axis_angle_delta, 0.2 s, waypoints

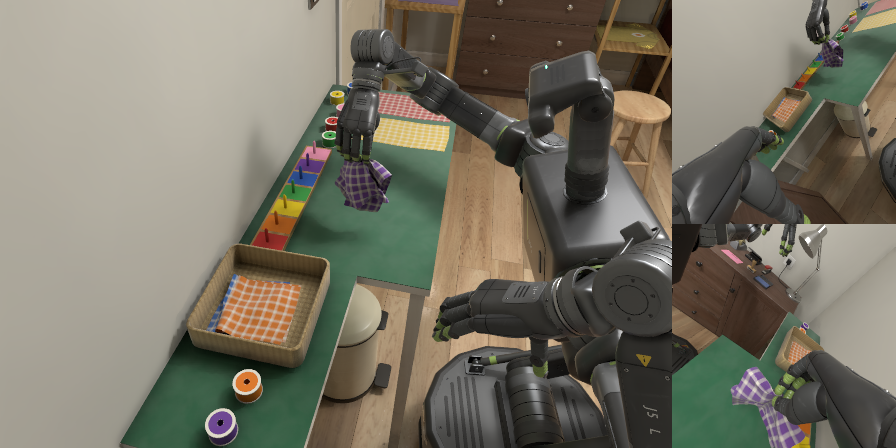R 469 -167 1015, 0 1 -100, 18 98 1, 0, tips 18 39 125, 21 54 124, 4 50 121, -12 60 122, -28 62 109. L 286 335 1083, 0 0 -100, -86 52 0, 96, tips 15 12 123, 21 -106 124, 4 -106 125, -13 -107 122, -28 -104 102. Base. Camera 446 702 1598, 7 -74 -67, -100 -9 -1

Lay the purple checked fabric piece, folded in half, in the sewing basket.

right position: -1.4 -3.1 -0.5; rotation: -0.07 0.00 1.00 8.0; thumb: 0.1 0.3 -0.1; index: 0.0 -0.4 -0.2; middle: 0.0 0.0 0.0; ring: 0.0 0.0 0.0; little: 0.0 0.0 0.0
left position: 0.0 0.0 0.0
base: 0.0 0.0 0.0
